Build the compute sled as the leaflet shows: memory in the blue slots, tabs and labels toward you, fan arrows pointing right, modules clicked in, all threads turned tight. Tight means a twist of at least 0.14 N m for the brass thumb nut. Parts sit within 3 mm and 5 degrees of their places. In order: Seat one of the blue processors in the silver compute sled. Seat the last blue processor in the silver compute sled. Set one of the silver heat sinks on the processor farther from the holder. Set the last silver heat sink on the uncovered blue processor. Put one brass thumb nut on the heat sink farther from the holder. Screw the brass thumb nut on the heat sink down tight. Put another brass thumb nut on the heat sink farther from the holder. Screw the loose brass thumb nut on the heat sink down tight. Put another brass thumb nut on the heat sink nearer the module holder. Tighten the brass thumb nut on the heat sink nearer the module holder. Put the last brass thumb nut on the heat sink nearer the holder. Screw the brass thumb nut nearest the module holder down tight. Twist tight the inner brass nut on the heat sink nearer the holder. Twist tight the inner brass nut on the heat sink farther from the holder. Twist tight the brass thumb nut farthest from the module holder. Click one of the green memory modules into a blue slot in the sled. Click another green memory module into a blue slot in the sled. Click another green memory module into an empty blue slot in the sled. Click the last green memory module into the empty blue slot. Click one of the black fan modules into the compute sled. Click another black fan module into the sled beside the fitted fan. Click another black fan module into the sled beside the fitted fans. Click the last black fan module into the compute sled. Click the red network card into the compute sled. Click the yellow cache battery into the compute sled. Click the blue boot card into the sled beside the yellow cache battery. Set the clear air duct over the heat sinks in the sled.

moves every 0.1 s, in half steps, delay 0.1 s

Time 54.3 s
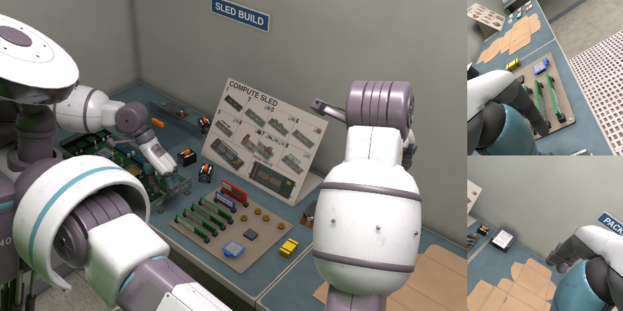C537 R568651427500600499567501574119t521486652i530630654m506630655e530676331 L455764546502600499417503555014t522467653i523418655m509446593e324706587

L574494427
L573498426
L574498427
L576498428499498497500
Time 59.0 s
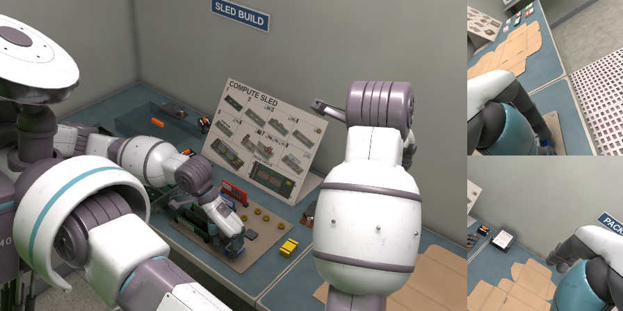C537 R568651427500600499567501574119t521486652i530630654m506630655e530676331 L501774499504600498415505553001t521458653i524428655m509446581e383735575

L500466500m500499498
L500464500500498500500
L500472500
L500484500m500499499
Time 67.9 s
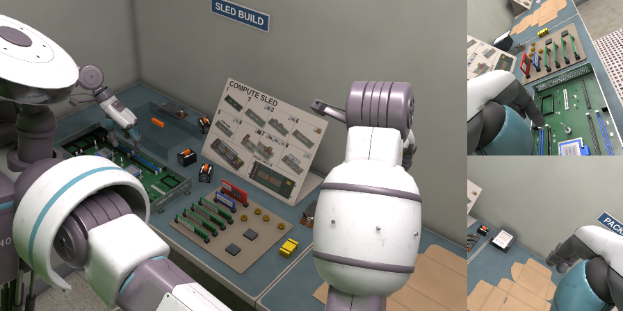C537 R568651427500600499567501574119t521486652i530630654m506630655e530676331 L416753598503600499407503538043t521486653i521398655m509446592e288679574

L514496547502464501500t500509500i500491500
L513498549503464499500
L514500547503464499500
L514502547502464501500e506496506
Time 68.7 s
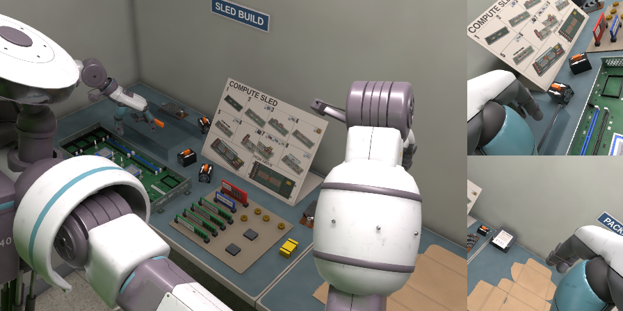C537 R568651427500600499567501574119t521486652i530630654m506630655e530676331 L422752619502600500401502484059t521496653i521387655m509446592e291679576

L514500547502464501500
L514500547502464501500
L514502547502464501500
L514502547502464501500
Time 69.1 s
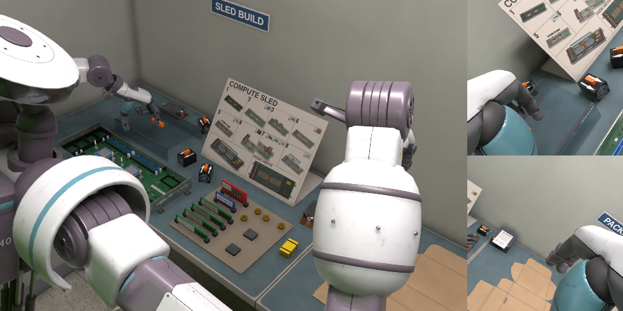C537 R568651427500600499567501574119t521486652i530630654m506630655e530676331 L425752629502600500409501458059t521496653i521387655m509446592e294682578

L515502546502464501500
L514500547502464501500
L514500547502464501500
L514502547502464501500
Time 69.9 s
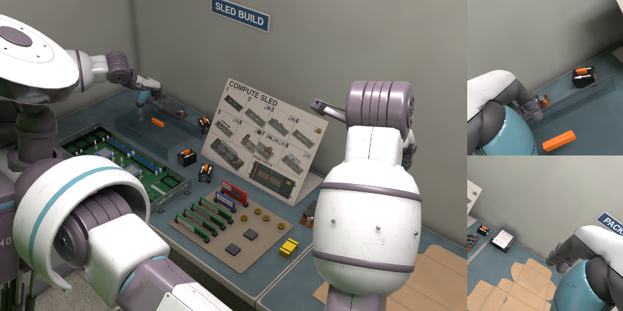C537 R568651427500600499567501574119t521486652i530630654m506630655e530676331 L431752650501600501445501417059t521496653i521387655m509446592e307691584

L514502547501464503500
L514500547501464503500
L515502546501464503500
L514502547502464501500
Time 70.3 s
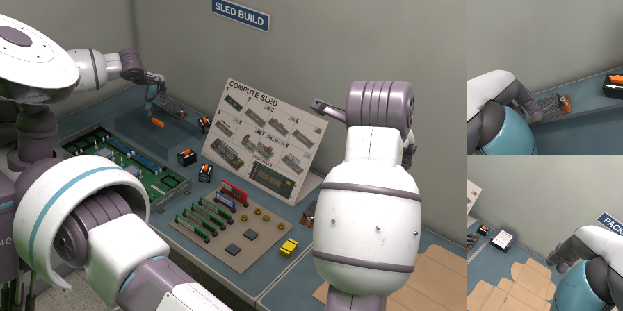C537 R568651427500600499567501574119t521486652i530630654m506630655e530676331 L434752661500600500469500405059t521496653i521387655m509446592e318695588

L514500547502464501500
L514502547501464503500
L516502548501464503500
L516502548502464501500e568506514
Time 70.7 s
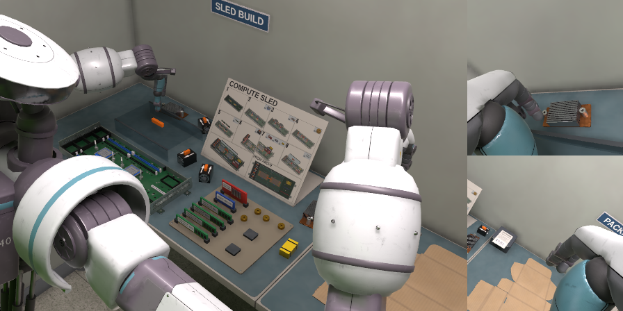C537 R568651427500600499567501574119t521486652i530630654m506630655e530676331 L437752673500600500500500400059t521496653i521387655m509446592e334700592

L515502546502464501500
L514502547501464503500
L514510547501464503500
L516514548502464501500
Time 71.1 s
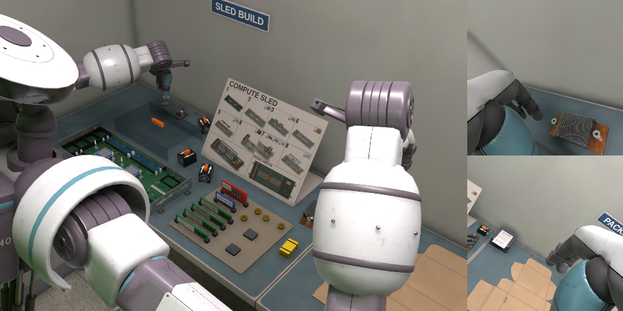C537 R568651427500600499567501574119t521486652i530630654m506630655e530676331 L440753682500600500523500403059t521496653i521387655m509446592e346701594

L515524546502464501500
L513534545501466503500
L511554537501472503500
L508568526502480501500
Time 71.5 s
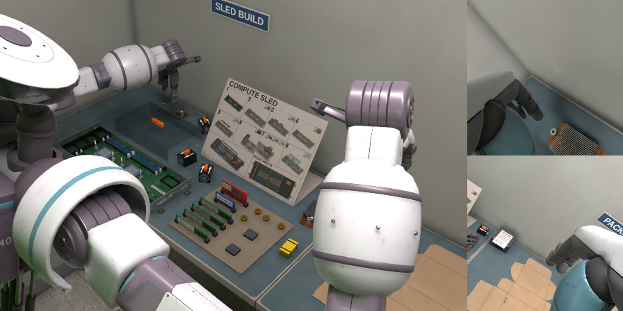C537 R568651427500600499567501574119t521486652i530630654m506630655e530676331 L443759692500600499548499412059t521496653i521387655m509446592e364702594

L505564512502490501500
L501546503e516510496
L498522499
hold
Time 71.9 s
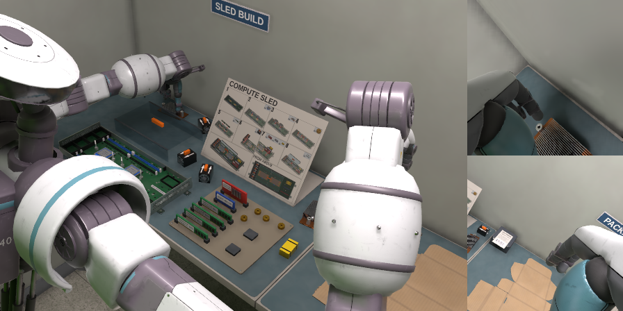C537 R568651427500600499567501574119t521486652i530630654m506630655e530676331 L444770695499600500554500416059t521496653i521387655m509446592e374705593

hold
L500502500
L502504501
L502510504
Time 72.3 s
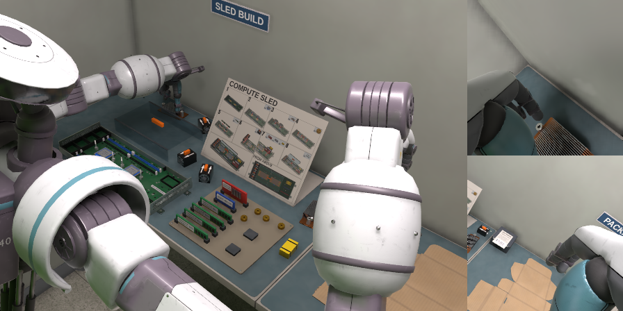C537 R568651427500600499567501574119t521486652i530630654m506630655e530676331 L444771695499600500553500415059t521496653i521387655m509446592e374705593

L503514506
L503520506498498499500
L504522505
L503520502
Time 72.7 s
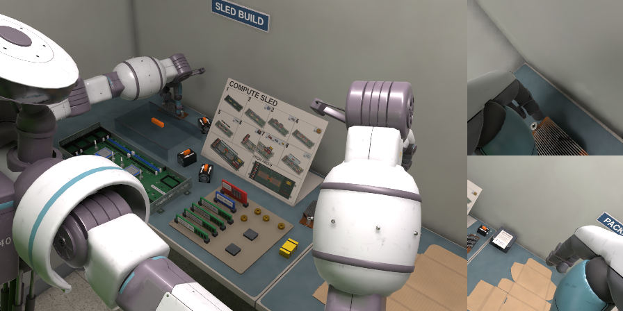C537 R568651427500600499567501574119t521486652i530630654m506630655e530676331 L444774696500600499554499416059t521496653i521387655m509446592e377706592

L500514500
L500510500
L500508500
hold
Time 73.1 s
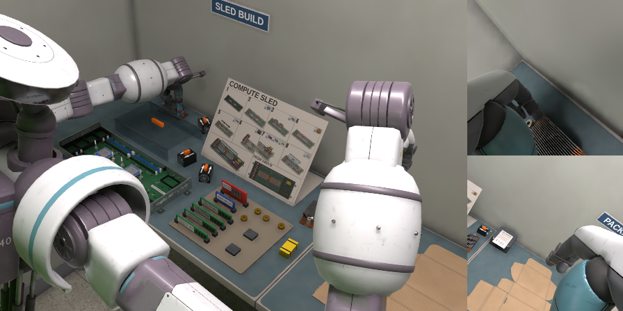C537 R568651427500600499567501574119t521486652i530630654m506630655e530676331 L445777696500600499554499416059t521496653i521387655m509446592e379707591

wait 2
Lt500496500i500503500
Lt500494500i500505500
Li500505500
Lt501500500i500505500
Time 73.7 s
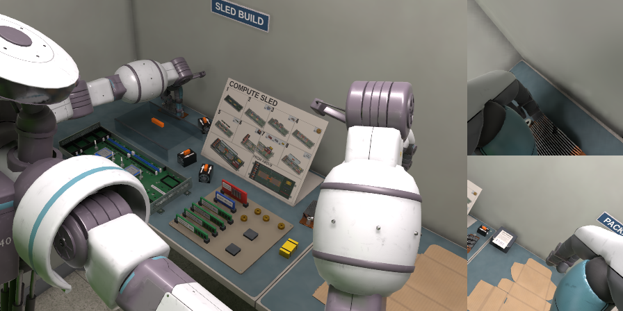C537 R568651427500600499567501574119t521486652i530630654m506630655e530676331 L445777696500600499554499416054t521493653i521391655m509446592e379707591

Lt501500500i500501500
Lt501490500i501509500m500500499
Lt500479499i501519499m500501496
Lt501471498i503526498
Lt500473498m500500496
Lt501471497i503528497m500500496
Lm500500496
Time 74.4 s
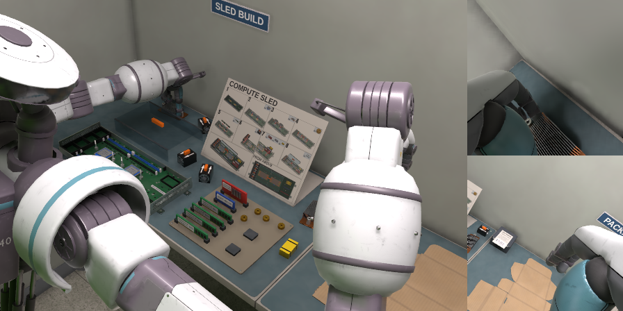C537 R568651427500600499567501574119t521486652i530630654m506630655e530676331 L445777696500600499554499416050t521490653i522394655m509446588e379707591

Lm500500496
Lm500500496
L498496499
L500490500m500500497
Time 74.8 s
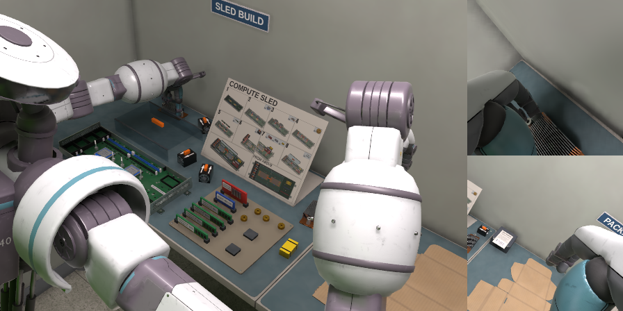C537 R568651427500600499567501574119t521486652i530630654m506630655e530676331 L445777696500600499554499416049t521490653i521394654m509446583e379707591

L500478500
L500466500m500499498
L498464499
L500470500m500498498
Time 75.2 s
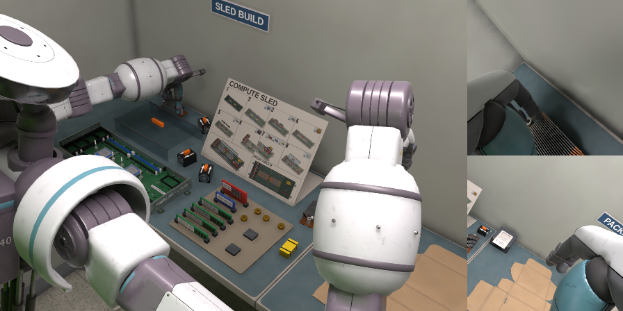C537 R568651427500600499567501574119t521486652i530630654m506630655e530676331 L445774696500600499554499416049t521490653i521394654m509446580e378706592

L500482500
hold
L500496500
L500496500
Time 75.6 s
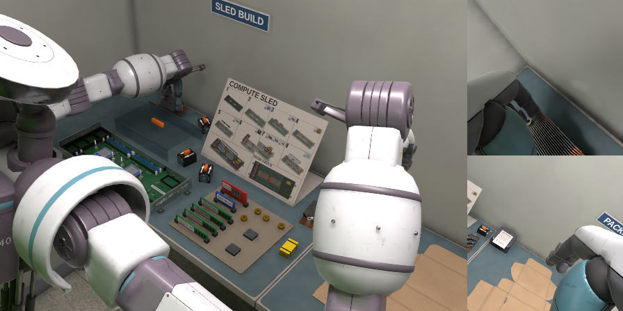C537 R568651427500600499567501574119t521486652i530630654m506630655e530676331 L445770696500600499554499416050t521490653i521394654m509444578e377705592

hold
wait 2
L501498498
hold
hold
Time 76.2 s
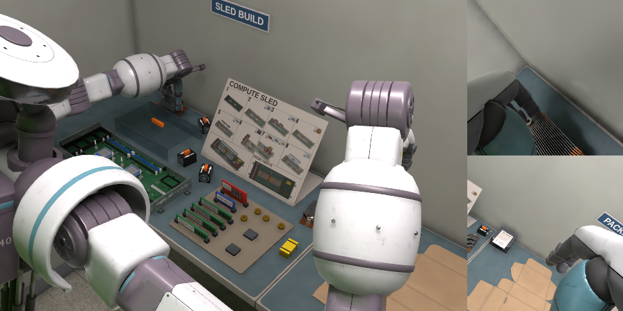C537 R568651427500600499567501574119t521486652i530630654m506630655e530676331 L445770696500600499554499416050t521490653i521394654m509444578e377705592

hold
L499482497
L496466495
L488448484
L476440465500502500500e434486510
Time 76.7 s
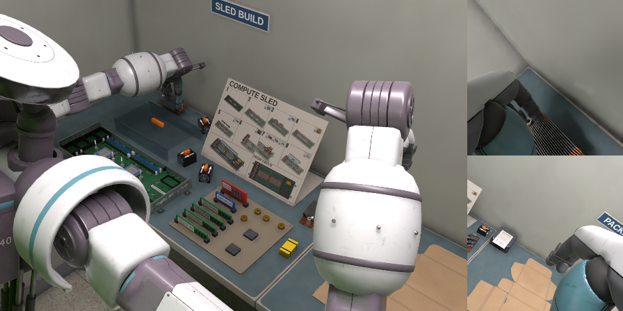C537 R568651427500600499567501574119t521486652i530630654m506630655e530676331 L444767696500600499554500416050t521490653i521394654m509444578e375704593

L458442445e404490509
L444454429498504499500e390496503
L439470418e387500495
L438480416497502501500e393496489
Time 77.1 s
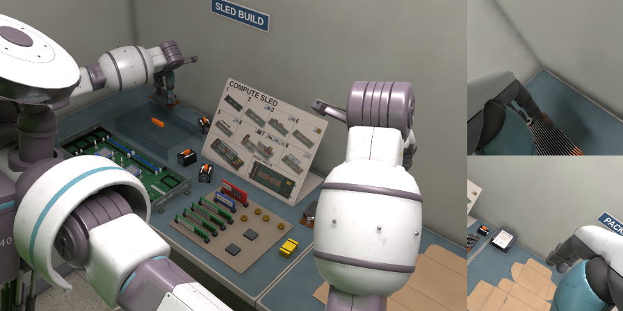C537 R568651427499600499567501574119t521486652i530630654m506630655e530677331 L437756685500600500553500415050t521490653i521394654m509444578e356703594

L437490413497504501500e398496485
L437494413e400492481
L437496413496502500500e405488480
L435498412496502500500e409484477
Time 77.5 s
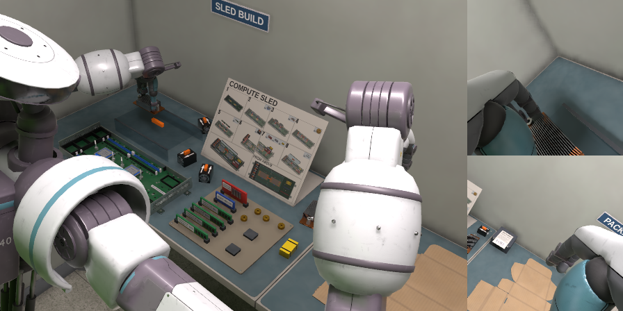C537 R568651427499600499567501574119t521486652i530630654m506630655e530676331 L423753666500600501551501414050t521490653i521394654m509444578e333702591

L435498412497504501500e413478475
L435498412e416472474
L437500413497502501500e419468472
L437502413497504501500e422464471
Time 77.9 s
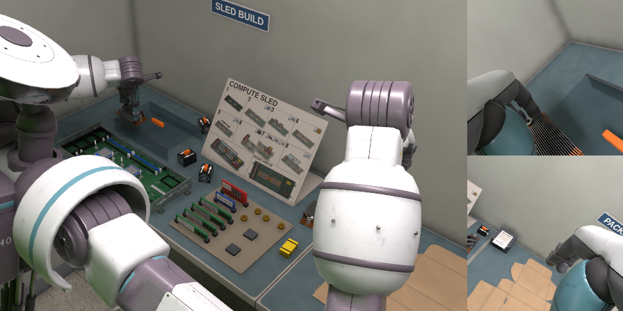C537 R568651427500600499567501574119t521486652i530630654m506630655e530676331 L410752647500600501549501413050t521490653i521394654m509444578e314697585

L436502415e423456469
L436514415495502501500
L445522427497502501500
L454536439497502501500
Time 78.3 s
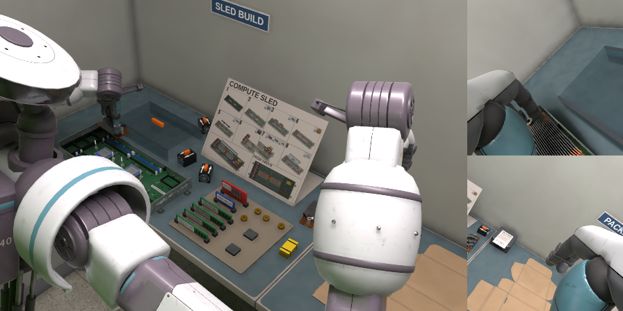C537 R568651427499600499567501574119t521486652i530630654m506630655e530677331 L396754629500600501547501412050t521490653i521394654m509444578e297689579

L472538461t504472497
L489530482
L498518496
hold
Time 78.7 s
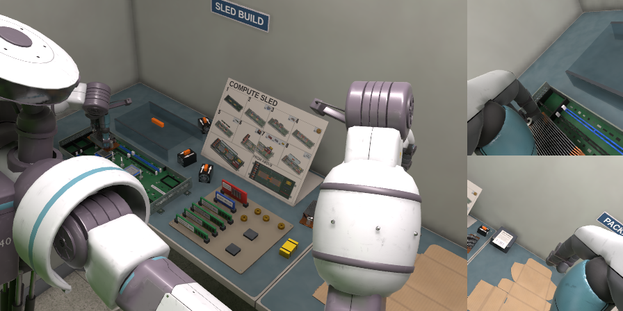C537 R568651427500600499567501574119t521486652i530630654m506630655e530677331 L390761620500600500546500411050t522490653i521394654m509444578e291686575

hold
L498496499
hold
hold
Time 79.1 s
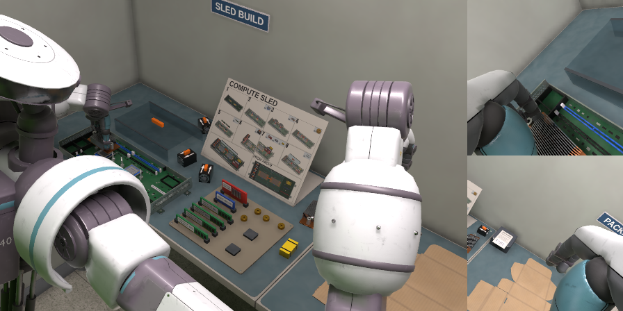C537 R568651427500600499567501574119t521486652i530630654m506630655e530676331 L390762620500600499546500411050t522490653i521394654m509444578e291686575

hold
L499502497500496500500
L499504495
L499506495t501472497
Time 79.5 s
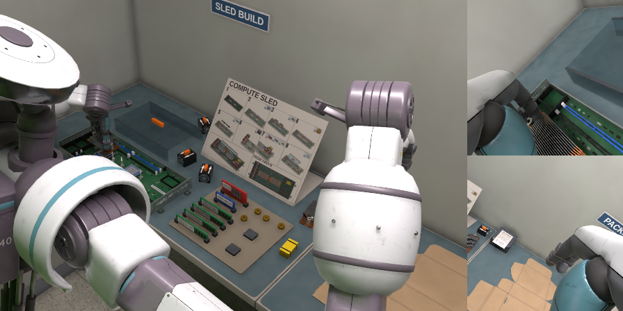C537 R568651427500600499567501574119t521486652i530630654m506630655e530676331 L390763619500600499547500412050t522490653i521394654m509444578e291687575

L499506497500498500500
L500506500
L500504500
L500504500
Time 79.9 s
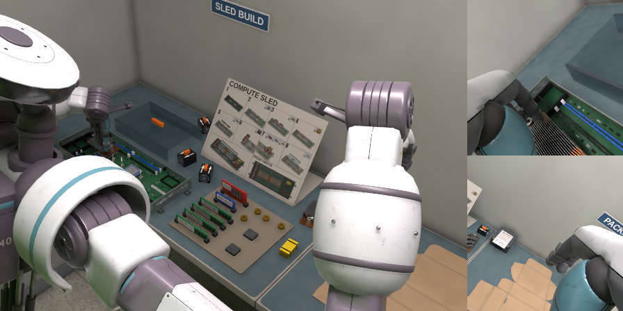C537 R568651427500600499567501574119t521486652i530630654m506630655e530676331 L390765619500600499548500412050t521490653i521394654m509444578e292687575

L500506500
L501508498
L499508497
L499508497
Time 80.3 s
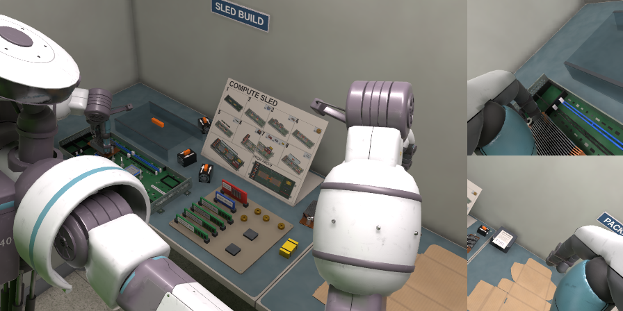C537 R568651427500600499567501574119t521486652i530630654m506630655e530676331 L390767619500600499548499412050t521490653i521394654m509444578e292688575

L500508500
L500510500
L500510500
L500508500
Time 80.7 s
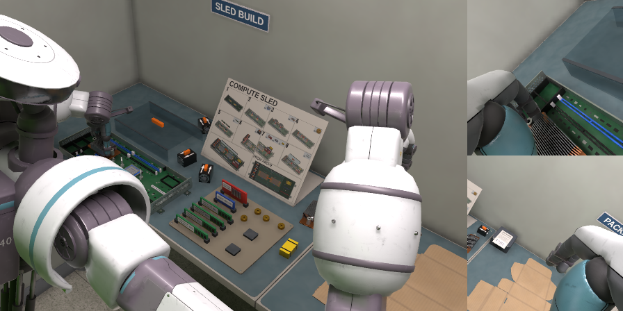C537 R568651427500600499567501574119t521486652i530630654m506630655e530676331 L390769619500600499548499412050t522490653i521394654m509444578e292689575

L498508499
L498508499
L498506499
L498506499
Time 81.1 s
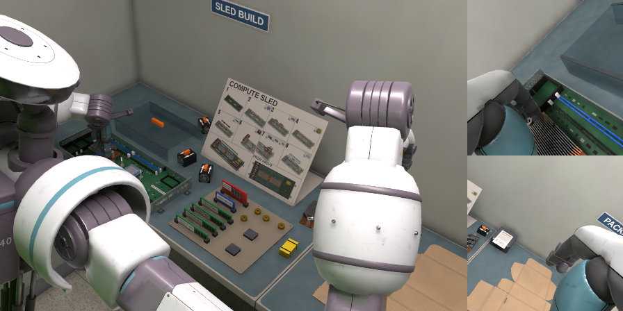C537 R568651427500600499567501574119t521486652i530630654m506630655e530676331 L390771619500600499548499412050t522490653i521394654m509444578e293690575

L500504500
L501504498
hold
L498500499
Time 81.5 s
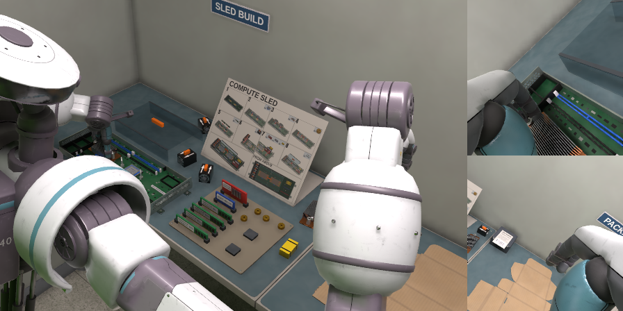C537 R568651427500600499567501574119t521486652i530630654m506630655e530676331 L390773619500600499548500412050t522490653i521394654m509444578e293691575

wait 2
Lt500479499i502521499
L500500500t500493500i501507500
Lt500501500i500499500
hold
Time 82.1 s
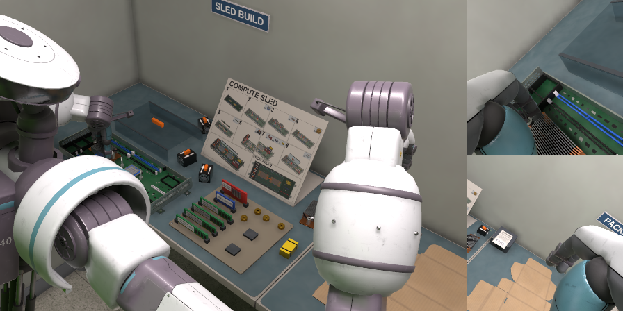C537 R568651427500600499567501574119t521486652i530630654m506630655e530676331 L390773619499600499548500412052t522491653i521393654m509444578e293691575

hold
Lt500501500i500499500
Lt500503500i500498500
Lt499506500i500494500m500501504
Li500494500m500502509
Lt499503500i500496500m500502509
L500498500i500500501m500501509
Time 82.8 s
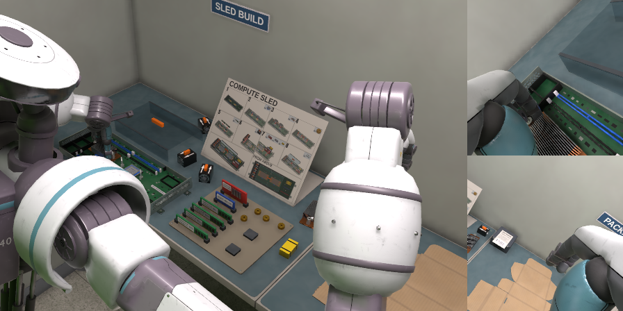C537 R568651427500600499567501574119t521486652i530630654m506630655e530676331 L389773619500600499548500412060t521497653i521387654m509445582e293691575

L500484500t500499500i500501500
L501468498m499499504
L507446492500502500500
L515430481500506500500
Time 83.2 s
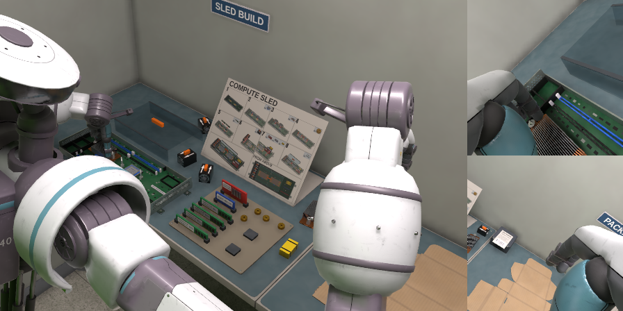C537 R568651427500600499567501574119t521486652i530630654m506630655e530676331 L390769619500600499548500412060t521497653i521387655m509446591e292689575

L533432459500512500500m500500501e505484507
L550446437500518500500
L562464425500522500500
L566478422500524500500
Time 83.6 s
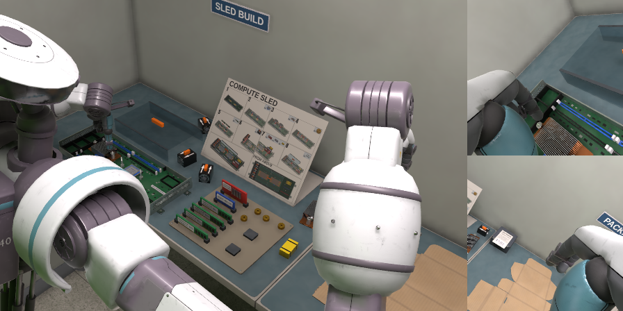C537 R568651427500600499567501574119t521486652i530630654m506630655e530676331 L396756610500600500540500409060t521497653i521387654m508445593e293687576

L565488420500524500500
L566494418497524501500
L566498418497524501500e558546520
L566498418500524500500e563546518
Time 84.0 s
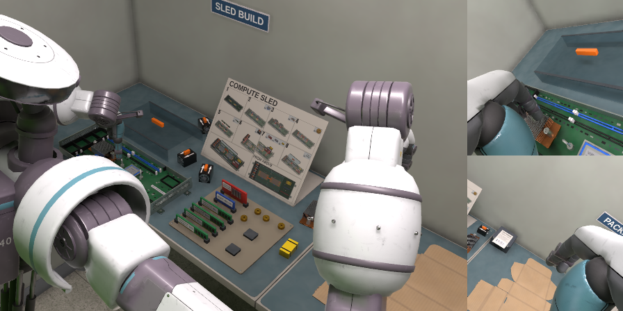C537 R568651427500600499567501574119t521486652i530630654m506630655e530676331 L410752593500600500523500403060t521497653i521387654m508446593e303696580

L566500418500524500500e569550517
L568502419498524499500e575552514
L570500423498524499500e581552512
L574498425500524500500e589550510
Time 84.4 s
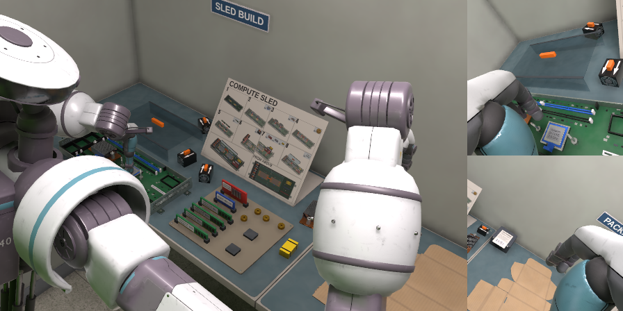C537 R568651427500600499567501574119t521486652i530630654m506630655e530676331 L425752575500600500505500400060t521497653i521387654m508446593e318707584

L576502428499524502500e596536514
L581500436498524499500e602514520
L586500443498524499500e603510518
L592500449498524499500e603516509
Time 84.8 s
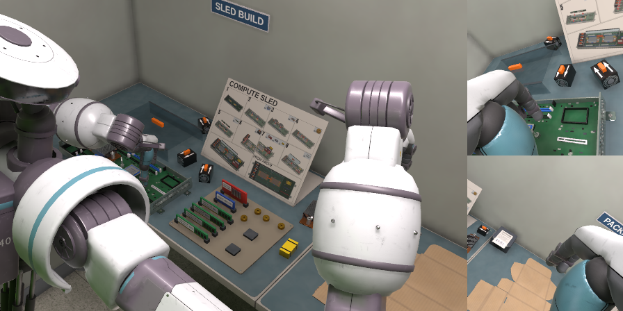C537 R568651427500600499567501574119t521486652i530630654m506630655e530676331 L444752558500600500485500401060t521497653i521387654m508446593e344715588

L595500456498522499500e601516501
L597500464500522500500e594512497
L599500472500522500500e589508494
L603500478499520497500e584504495
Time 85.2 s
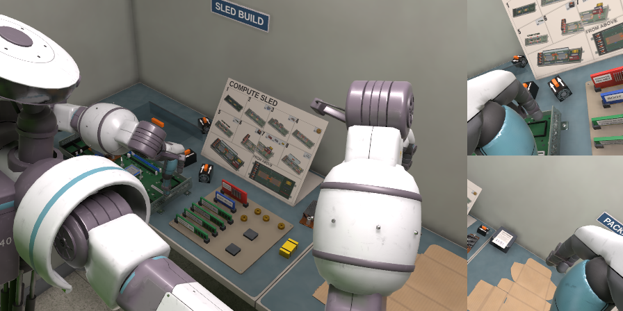C537 R568651427500600499567501574119t521486652i530630654m506630655e530676331 L462752550499600500470500405060t521497653i521387654m508446593e361718588

L603500486499520497500e577500494
L602498495499520497500e573496494
L603498497499518497500e570492492
L604502500499518497500e569492489
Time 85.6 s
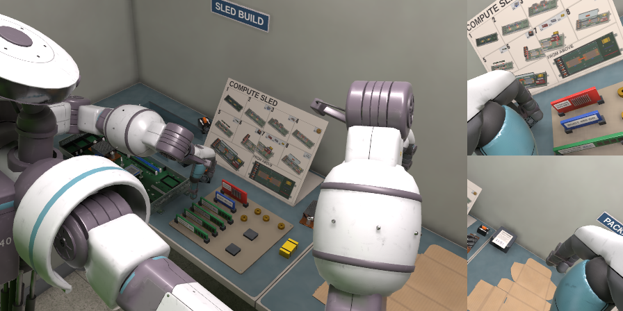C537 R568651427500600499567501574119t521486652i530630654m506630655e530676331 L487752547499600500454500411060t521497653i521387654m508446593e384717586

L606498501501518498500e567488488
L603500502501518498500e565488487
L603500502499518497500e565488484
L603500502499518497500e563488483
